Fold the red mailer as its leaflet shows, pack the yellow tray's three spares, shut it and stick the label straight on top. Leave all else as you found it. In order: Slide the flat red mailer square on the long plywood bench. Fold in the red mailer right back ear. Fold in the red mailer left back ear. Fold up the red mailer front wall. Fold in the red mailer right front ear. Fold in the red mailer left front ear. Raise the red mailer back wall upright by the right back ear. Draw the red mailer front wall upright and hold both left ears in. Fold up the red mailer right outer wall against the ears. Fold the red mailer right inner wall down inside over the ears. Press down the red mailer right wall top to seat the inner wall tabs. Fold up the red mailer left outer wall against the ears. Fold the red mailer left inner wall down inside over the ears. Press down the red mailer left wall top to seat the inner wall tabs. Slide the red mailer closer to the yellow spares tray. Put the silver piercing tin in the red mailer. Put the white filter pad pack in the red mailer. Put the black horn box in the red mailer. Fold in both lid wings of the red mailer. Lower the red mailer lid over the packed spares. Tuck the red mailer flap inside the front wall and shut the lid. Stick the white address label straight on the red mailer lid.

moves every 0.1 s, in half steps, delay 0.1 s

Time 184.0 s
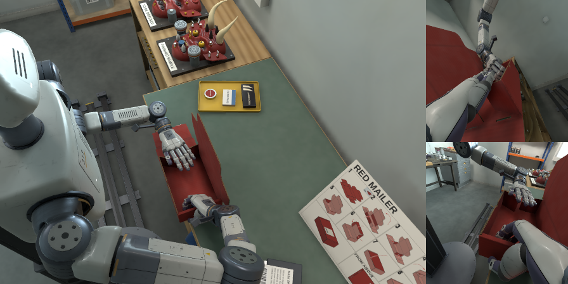C558 R479789355455588490469495595057t514514624i521587626m505586626r487586622l471589609e513688284 L464794407518580443451557566028t549394574i527356596m504347602r483355598l460378586e376748422

R496496494499504504500t501490499i500505499l501505498 Ll499499497
R499486497500504500500t501497500m500503500 Ll499499496
R509452504501504498500 Lt501501500l499498495
R522420511500506496500m500501500 Ll499498495
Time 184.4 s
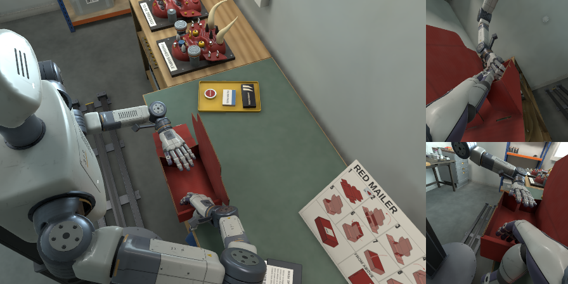C558 R478786354455589490471495595084t515497624i521596625m504596625r487596622l472597606e514684283 L464795407518580443451557565027t549393573i527356596m504347602r483355598l460376584e376748421

R522424515502512484500 Lt501501502l499498495
R512448518504518474500 Ll500500498
R503468519505520467500 L498506499t499501502l500501500
R502478516504520469500 Lt501502502l500501502
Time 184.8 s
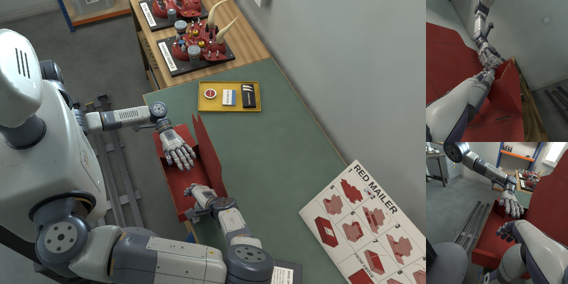C558 R482773358467594496480497598084t515497624i521596625m504596625r487596622l472597606e516668283 L464795407516580442450557565027t551394573i527356596m504347602r483355598l459375579e376748422

R503490510501514481500 Lt503503502l500501502
R502496505 Ll500501503
Lt503502502
Lt502501502l500501503
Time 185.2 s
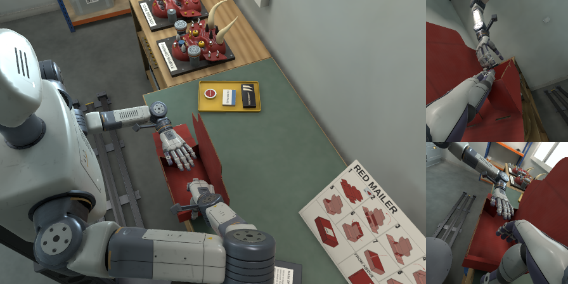C558 R483771360477597499487498599084t515497624i521596625m504596625r487596622l472597606e516663287 L464795407516580442449557565028t550395574i527356596m504347602r483355598l460376581e376748422

R500502500 Lt501501501
hold
Ll500501502
R500502500 Lt501500501l500502503
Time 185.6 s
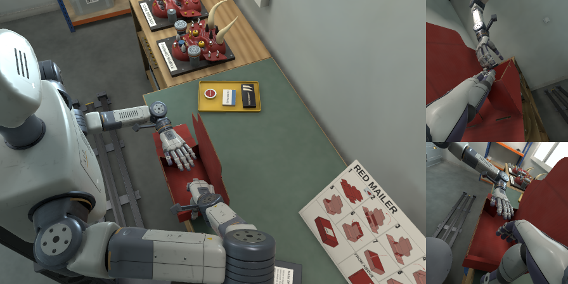C558 R483771359477597499487498599084t515497624i521596625m504596625r487596622l472597606e516663287 L464795407516580443450557565028t550395575i527356596m504347602r483355598l460376583e376748422

hold
Ll500502503
Lt499500500l500503503
Lt498500500l500503503
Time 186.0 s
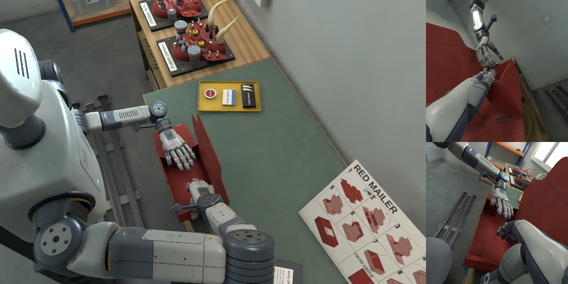C558 R483771359477597499487498599084t515497624i521596625m504596625r487596622l472597606e516663287 L464794407517580443450557565028t552395575i527356596m504347602r483355598l460376584e376748422

Lt499500500l500502503
R500496506501504496500 L496494499t502501500l500501502
R500494511503510488500e500492511 L494472500497502501500t502501500
R498492514500516483500e500494511 L492450503496502499500t504502500
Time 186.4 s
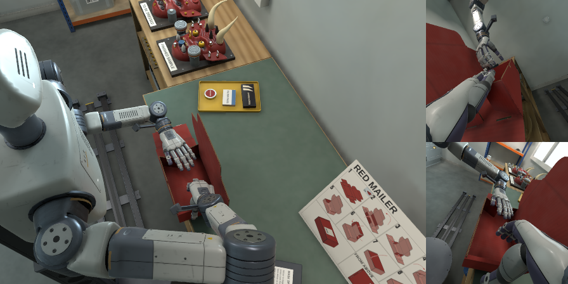C558 R483771360479598500489497599084t515497624i521596625m504596625r487596622l472597606e516662288 L463793407516580443450557565028t551395575i527356596m504347602r483355598l460378587e375748422

R498496516499524482500 L480424513492504488500t504501500l500499499
R494498521497530486500 L463410522487506478500t503500500l500498498e462490502
R492500525497532490500e501520524 L453404526485508472500
R493500529497534492500e503534514 L452408528486508471500l500499498
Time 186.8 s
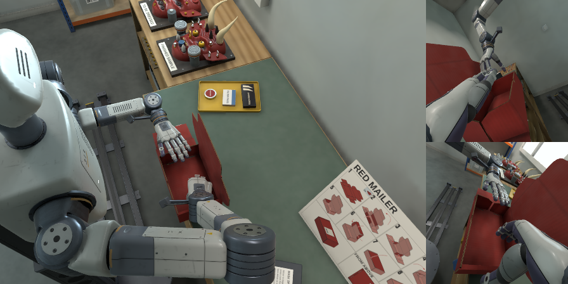C558 R483770364490599502507499600084t515497624i521596625m504596625r487596622l472597606e517663291 L458777410523575437459566563030t556396575i527356596m504347602r483355598l460377586e368746423

R493502527497534492500e501544507 L457426528487504473500t501500500l500500499
R494504526497534492500e501548509 L460450529485498479500
R492506525499534491500e497560514 L461484534483490483500l500501501
R491512527499532491500e495568513 L458510541481482484500l500501501
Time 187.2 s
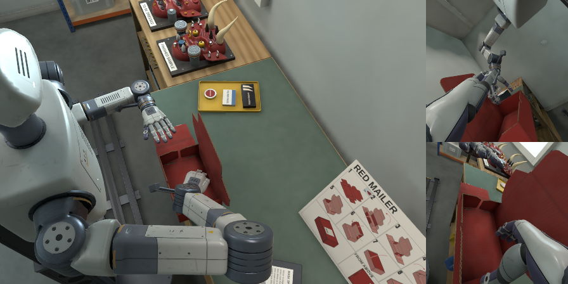C558 R482770370496600501530500595084t515497624i521596625m504596625r487596622l472597606e517673293 L450763415535563431471578556030t557396574i527356596m504347602r483355598l460379588e361744422

R494528521499526493500e490580504 L453530548478476485500l500498497
R498548514497518497500e485582500 L449536551477474487500t499500500
R500574506e478590489 L449540551477472487500
R501588503501504498500e473592482 L453538548479474487500
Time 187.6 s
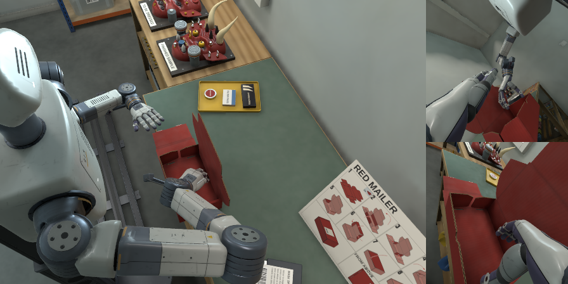C558 R481777374500600500546500589084t515497624i521596625m504596625r487596622l472597606e514690294 L441769425553548430472588539030t556396574i527356596m504347602r483355598l461380589e357744417

R501574498 L472524532487482490500
R501552498 L491508511
R500540500
R498536499
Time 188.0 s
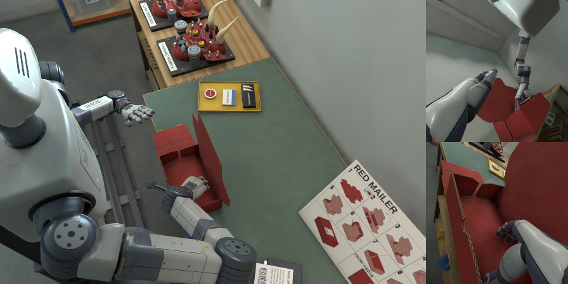C558 R481791373500600500547500589084t515497624i521596625m504596625r487596622l472597606e510701292 L436772431563538432474592528030t555396574i527356596m504347602r483355598l461380589e358744416

R500522500
hold
Rt501502500m501502501
Rm501503501
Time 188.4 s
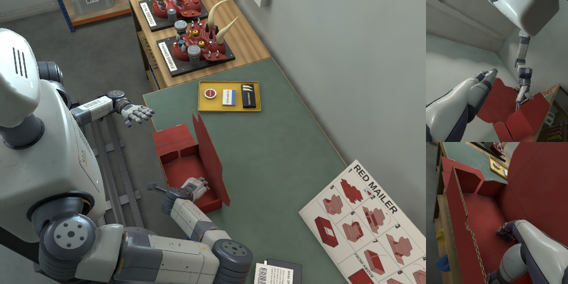C558 R481793374501600501547499588084t514496624i521596625m503595624r487596622l472597606e509702292 L436772430563539432474592529030t555396574i527356596m504347602r483355598l461380588e358744416

hold
Rt501503501m501504502
Li500501501
Rt502503501m501504502 Lt511508505i499505506m500502503
Rt502504501 Lt523533520i497515515m500513511r501505506
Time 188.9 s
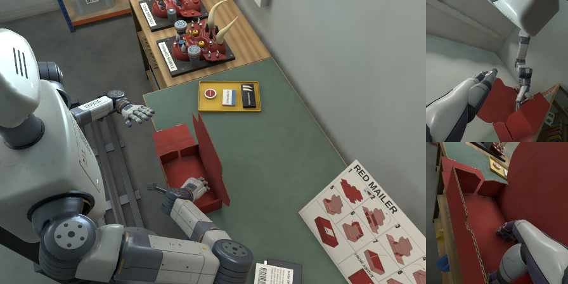C558 R481793374501600501547499588084t514496624i521596625m504595625r487596622l472597606e509702292 L436772430562539432474592529030t558398575i527358598m504347602r483355598l461379588e358744416

Rm501505502 Lt514562538i496524520m500527519r502513512l503503503
Lt479584544i496531520m500537518r504527519l506507508
Lt441585530m500530512r504530517l510514512
Rm501506501 Lt446555512i498513506m500518505r502519510l507510508
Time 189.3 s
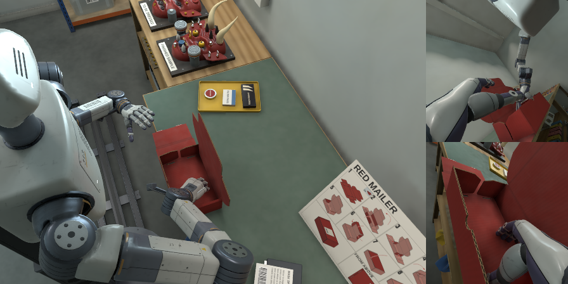C558 R481793374501600501547498588084t515497624i521596625m504595625r487596622l472597606e509702292 L436772430562539432474592529081t550483625i522390622m504385624r486381617l467387596e358744416

Rt502504501 Lt467529498m500509501r501512504
Lt488510497l502503502
hold
Rm501506501 Ll501501501
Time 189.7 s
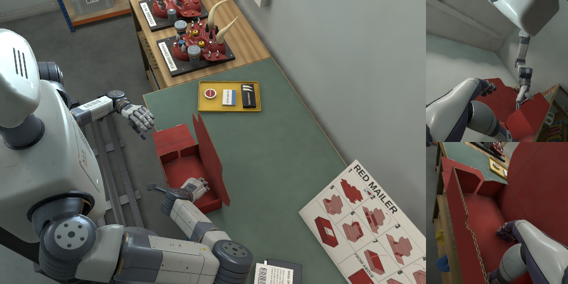C558 R481793374501600501547498588084t515497625i521596625m504595625r487596622l472597606e509702292 L436772430562539432474592529096t516511623i521394624m504394625r487393621l472395602e358744416

Rt502504500 L501506503498498499500t499499500i500502501m500502500r500502500l500502501
Rm501507501 L501528509494490493500
L498552514488482487500
Rt503504501 L498564516483478483500
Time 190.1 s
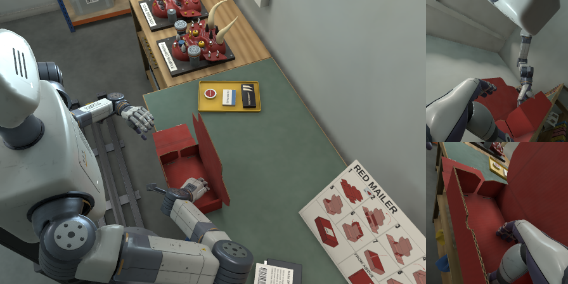C558 R481793374501600501547498588084t515497624i521596625m504596625r487596622l472597606e509702292 L436777432569533435477594523096t515510623i521396625m504395625r487395621l472397603e361745415

L501562518485478483500
L510546517488482487500
L520532515492488493500
Rm501507501 L535518514
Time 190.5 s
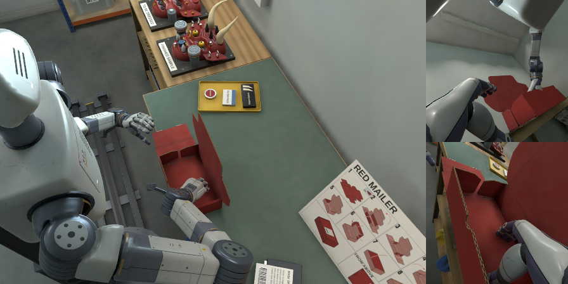C558 R481793374501600501547498588084t515497624i521596625m504596625r487596622l472597606e509702292 L437786435579519442485598512096t515510623i521396625m504396625r487395621l472397603e371748417

L546506514498498499500
Rt503504501 L534492512500500500500
Rm501508501 L517478507
L507458503494494500500
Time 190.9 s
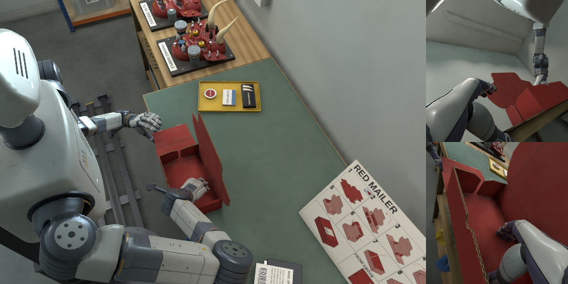C558 R481793374501600501547498589084t515497624i521596625m504596625r487596622l472597606e509702292 L444785437580519443485598511096t515510623i521396625m504396625r487395621l472397603e375748418

Rm501508500 L507444503488486497500e454500458
L510442502484484498500e450496463
Rm501508500 L514446497484486498500e459496462
L517454485484488498500
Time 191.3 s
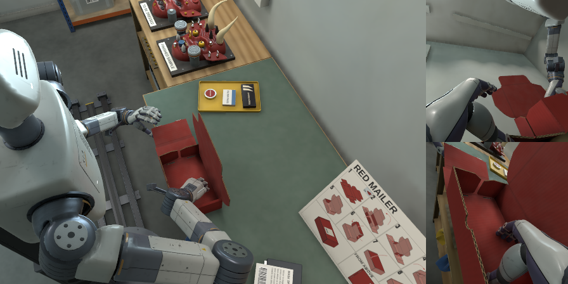C558 R481793374501600501546499589085t515497624i521596625m504598625r487596622l472597606e509702292 L445773437585513449485599500096t515512623i521396625m504396625r487395621l472397603e366748410

L518462471486488498500t500498501
L520470461483490500500t500497501
Rt503505500m500503501 L525476454481494499500t502496501
L528484451479498498500
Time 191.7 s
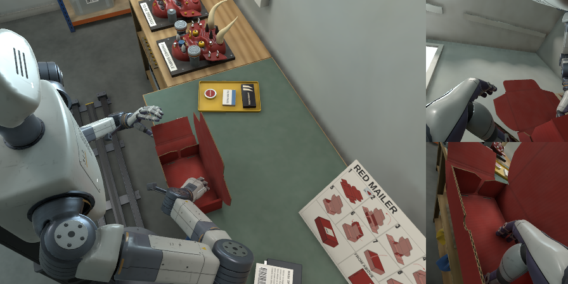C558 R481793374501600501546499589086t515497624i521596625m505600625r487596622l472597606e509702292 L449766430588507453486598488096t513511623i521396625m504396625r487395621l472397603e363748398

R499520497499500502500t504505500m500502501 L532492446478502500500
Rm500501502 L534502449483514500500t503498500
Rt504506501m500500502 L532510453487524499500t503497500
Rm500499502 L522510472494518500500t503498500
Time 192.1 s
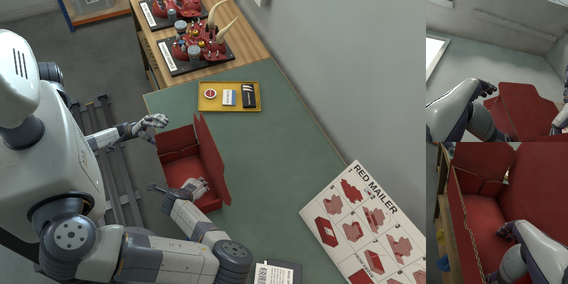C558 R481793374501600501546498589086t515497624i521596625m504600625r487596622l472597606e509702292 L455765419584501446485596478096t515507623i521396625m504396625r487395621l472397603e367748393

Rm500498501 L510506491497508501500
Rt504506502m500498502 Lt502499501
Rm500497502 Lt502500501
hold
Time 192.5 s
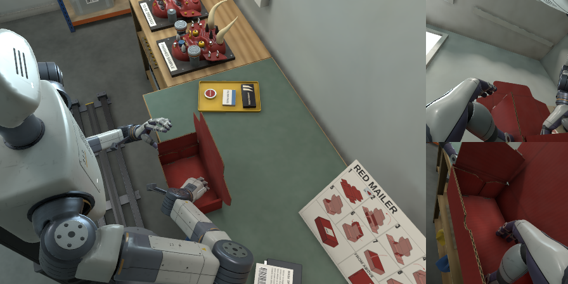C558 R481793374501600501546498589086t514496624i521596625m504599625r487596622l472597606e509702292 L456766417582500443484596478094t516505624i521396625m504396625r487395621l472397603e367749393

Rm500497501 Lt502501500
Rt503505501i500499500m500500501
Rt501510501i499495501m500498500
Rt501517501i499492501m500496500
Rt501520501i500492501m500495500
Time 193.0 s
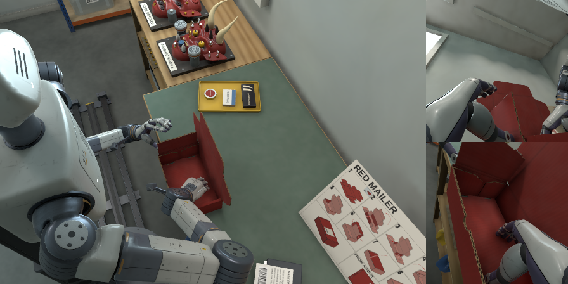C558 R481793374501600501546499589084t514497624i521593626m504599625r487596622l472597606e509702292 L456766417582500443484596478095t516505624i521396625m504396625r487395621l472397603e367749393

Rt502518502i500494501
Rt502512501i500497500
Rt502507501i500499501m500497501
Rt501504500m500499500
Rt501502500i500501500
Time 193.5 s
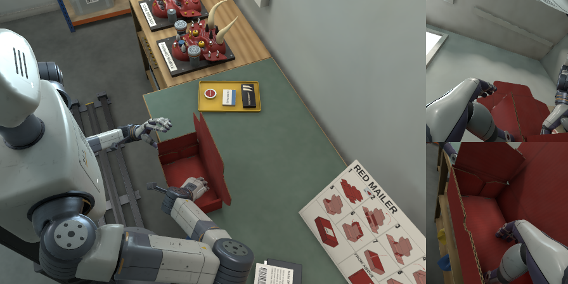C558 R480793374500600501546499589077t514502625i520591626m504596625r487596622l472597606e509701292 L456766417582500443484596478095t516505624i521396625m504396625r487395621l472397603e367749393

Rt501500500i500502499 Lt501501499
Rt501499500i501503499 L504504500t500499501i500504501m500505500r500505500l501505503
L503510499
Rt501498500 L503514497t499498501i500506500m500506500r500506500l500501501
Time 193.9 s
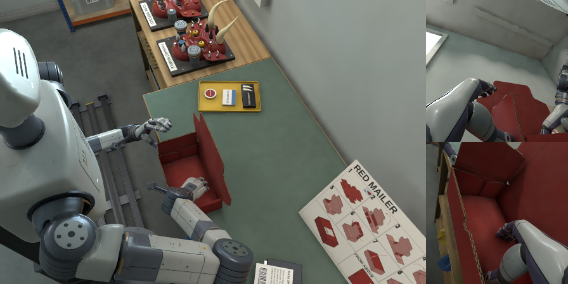C558 R480793374500600501546500589077t514501625i520592626m504595625r487596622l472597606e509701293 L456766417582500443484596478092t516505624i521398625m504398625r487398621l472399604e368749394

L503516497t500496500i500501500m500500501l500502501
Ri500504500 L505516498499500502500t500492501i500501501m500500501r500503500l500502501
L504516500t501488500i500503501m500501500r500503500l500503502e501500509
Rt501497500 L503516499t501493501i500504501
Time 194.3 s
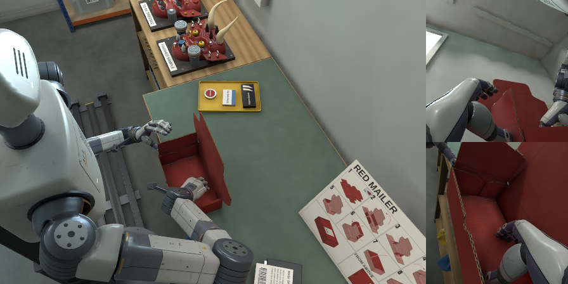C558 R480793374500600501546499589077t514501625i520591626m504595625r487596622l472597606e509701292 L456769417582501443483596478083t514499625i521401626m504400626r488403621l472402606e369749395

L503516499t501494500i500503500
L503514497502500501500i500502500m500502500r500502500l500501500
L504514495503502503500t501497500i500503500
L506514496509504506500t501499499m500503500r500503500l500501500
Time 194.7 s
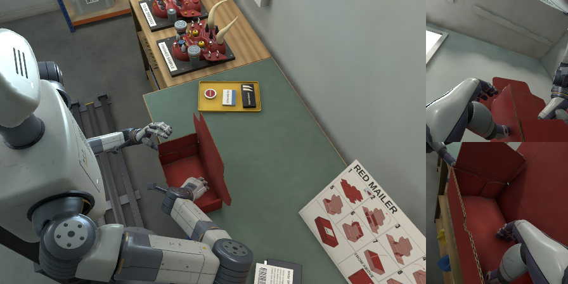C558 R480793374500600501546499589077t514501625i520591626m504596625r487596622l472597606e509701292 L456772416582502443483596479070t514490626i521406627m504403625r488405621l473407608e369749396

L509510495515508510500t501497499i500503499m500503500r500503501
L509506493523512513500t501500499i500503499m500504500r500504501l499499500
L510502491528514516500t501495499i500506499m500506500r500506500l499501500e473494530
Ri501504499 L510500491530516516500i500505500m500506500r500506500l499502500e466490542
